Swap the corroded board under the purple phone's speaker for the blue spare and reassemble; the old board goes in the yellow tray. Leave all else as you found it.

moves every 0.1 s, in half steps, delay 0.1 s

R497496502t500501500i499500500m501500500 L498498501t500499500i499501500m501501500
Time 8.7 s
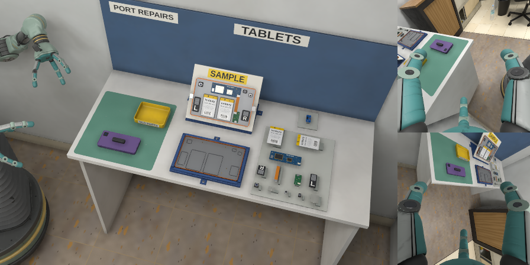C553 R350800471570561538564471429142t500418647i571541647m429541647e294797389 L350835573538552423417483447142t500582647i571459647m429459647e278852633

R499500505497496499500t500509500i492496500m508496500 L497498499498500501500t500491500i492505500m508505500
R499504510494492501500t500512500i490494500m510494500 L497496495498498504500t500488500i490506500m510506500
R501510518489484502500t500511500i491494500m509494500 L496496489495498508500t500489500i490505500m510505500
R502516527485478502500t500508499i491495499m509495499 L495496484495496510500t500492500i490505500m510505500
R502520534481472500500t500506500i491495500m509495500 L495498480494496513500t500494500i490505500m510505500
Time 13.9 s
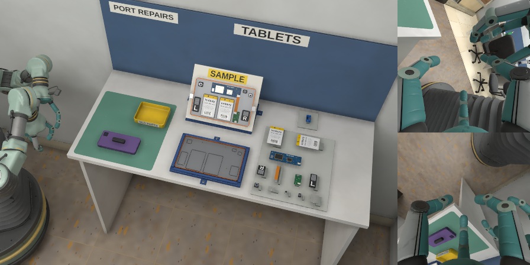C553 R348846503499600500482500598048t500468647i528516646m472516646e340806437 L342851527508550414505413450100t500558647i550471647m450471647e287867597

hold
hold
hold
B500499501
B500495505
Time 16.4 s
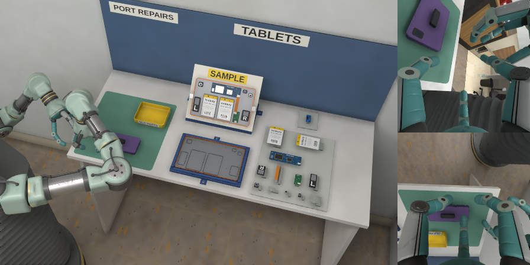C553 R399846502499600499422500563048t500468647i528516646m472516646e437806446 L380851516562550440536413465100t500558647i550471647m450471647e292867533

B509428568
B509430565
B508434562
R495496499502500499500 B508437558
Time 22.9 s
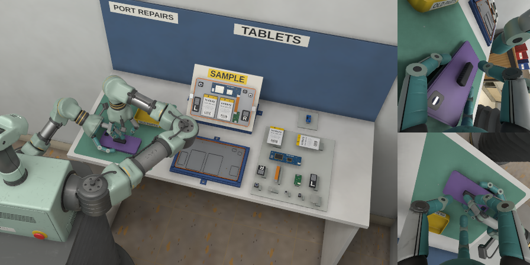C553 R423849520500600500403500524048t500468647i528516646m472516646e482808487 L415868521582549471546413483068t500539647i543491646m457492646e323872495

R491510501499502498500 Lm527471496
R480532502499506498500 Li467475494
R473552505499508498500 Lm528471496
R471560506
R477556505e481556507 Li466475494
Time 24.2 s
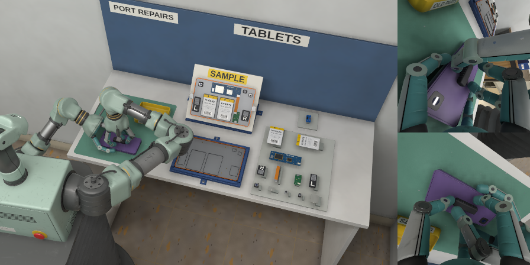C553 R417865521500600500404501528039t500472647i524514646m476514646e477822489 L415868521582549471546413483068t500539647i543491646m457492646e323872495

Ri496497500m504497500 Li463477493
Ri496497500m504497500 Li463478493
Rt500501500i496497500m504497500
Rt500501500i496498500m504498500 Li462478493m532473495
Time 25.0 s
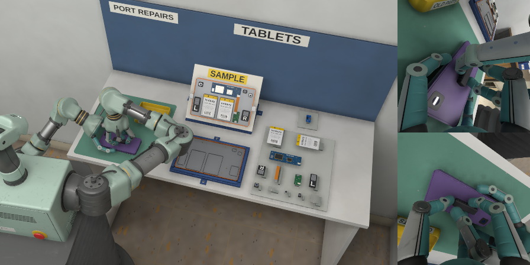C553 R417865521500600500404501528026t500471647i515509647m485509647e477822489 L415868521582549471546413483068t500539647i543492646m457492646e323872495

Rt500508498i492495496m508495496
Rt500522491i476486484m524486484
Rt500533482i464480468m536480468
Rt500535480i462479464m538479464 Li460479491m534475494
Li460480491
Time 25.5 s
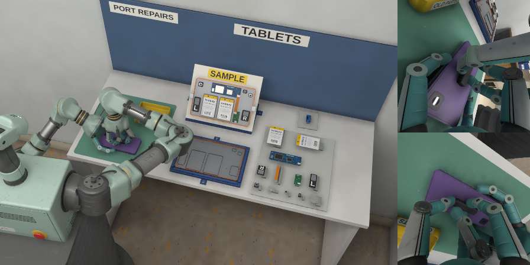C553 R417865521500600499404501528020t500474646i513506646m487507646e477822489 L415868521582549471546413483068t500539647i542492646m457492646e323872495

R497492499t500532481
R496486500i463483466m537481466 Li460480491
R496480500 Lm535475494
R496474500 Li460480491
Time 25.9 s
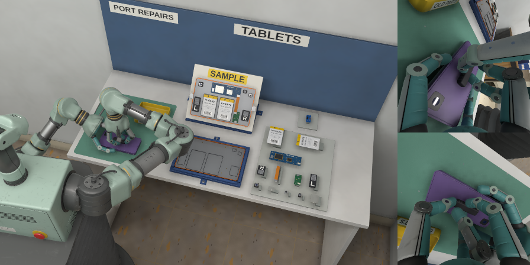C553 R418865521501600499404501528018t500476645i513505645m487505645e477821489 L415868522582549471546413483068t500539647i542492645m457493646e323872495

R496470500 L493520500t500509500i466475493m528471495
R496474500t500529483m537482465 L495518499t500517500i475470496m520465497
R497480502t500526485i463483466m538483465 L497514499t500520500i480467497m514462497
R494484501 L499512498t500519499i483466497m512461497
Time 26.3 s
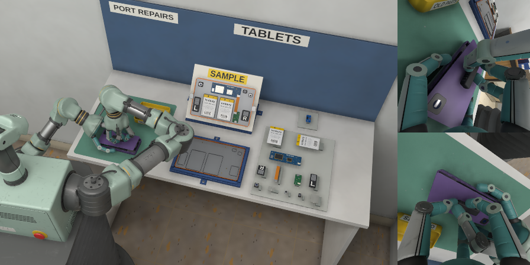C553 R418861521500600500404501528016t500479644i512505645m487504645e478818489 L415868522582549471546413483073t500547646i542490646m457491646e323872495

R494486501 L501508497t500518499i486465497m509461497e510502497
R493488500 L502506496t500516499i489466497m507462497
R493488500i462484466m539484465 L504504495t500513499i492467497m505463497
R497486499 L502504496t500506500i492467496m503464496
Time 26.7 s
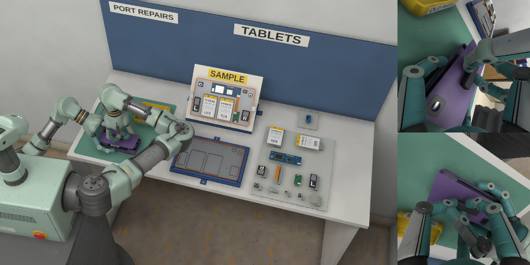C553 R418860521500600500404500528015t500479644i512505645m487504645e478816490 L416865521583548471544412483091t500564645i542479646m456480646e325872495

R502484499 L501504497t500502501i493468496m503464496
R508480498 L499502498t500500501i495471496m501467495
R510478497 L497500499t500498501i496473496m499469496
R513476494t500525486i461484465m539484464 L496498500t500497501i496474496m499470495
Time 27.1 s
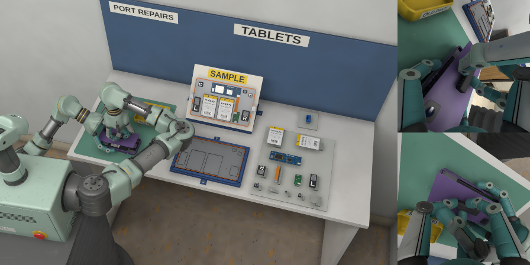C553 R419857521500600500404500528015t500479644i512505645m487505645e479814489 L418862520583548471544412483100t500566646i543466646m457467646e326871496

R515478493 L494494501t500496501i497477496m497475496
R517478494 L492492502t500495500i498481496m496479495
R513482494t500524487i461484464m540484463 L492494502t500495500i499485497m496483496
L491498501t500496500i501489498m496487497
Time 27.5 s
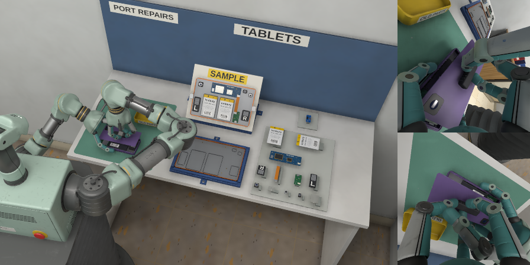C553 R421854520500600500404500528015t500480644i512505645m487505645e481811487 L418860520582549471546413483108t500561647i542455645m454456645e326869497

R501494497 Li502493498m497491498
Li503496499m497495499
Li503498499m497497499
Rt500523488i460484463m541485462 Li503500499m497499499
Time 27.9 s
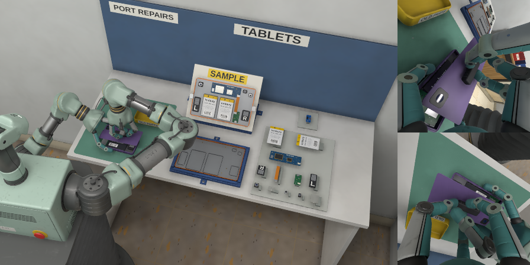C553 R422853520500600499404501528015t500480644i512505645m487505645e481811487 L417859521582549471546413483109t500559647i543454645m454454645e326869498

Li504502500m497501500
L497500499i504503500m497502500
R498498497t500522488i461485464m540485464 Li504504501m497503500
Li503506501m497504500
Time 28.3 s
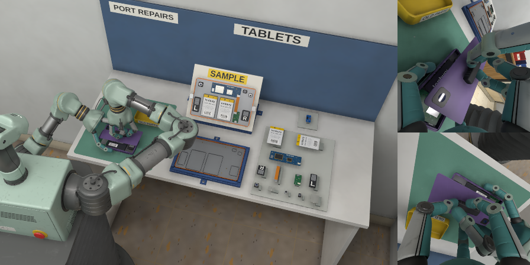C553 R422853520500600499404501528015t500480644i512506645m487505645e481811487 L417860521582550471547413483108t500559647i546457645m452457645e326869498

Li502509501m498509501
Rt500521489i460484463m541485463 Li502509501m500510501
Li502508501m500509501
Li501505500
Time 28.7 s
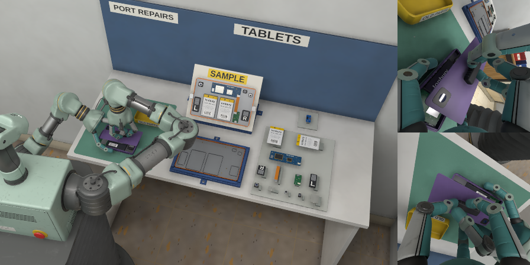C553 R422853519500600499404501528015t500480644i512506645m487505645e481811487 L417860521582550471547413483103t500558647i550467646m449467646e326869498

Lm500503500
R501496497t500518491i462487468m539488467 L496498498
R513494494t500513494i466490474m535491473e506512491 L488496503
R528492492502498499500t500510496i468492478m533493477e520512479 L476494507
